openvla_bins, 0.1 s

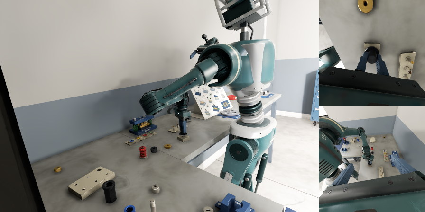R 264 -325 1175, -58 63 -51, -76 -21 61, 110. L 138 139 1041, 8 97 24, -35 -20 91, 25. Base. Camera 461, -8 -97 -24

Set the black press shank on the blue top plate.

128 128 128 128 128 128 255 120 117 131 127 122 126 0 128 128 128
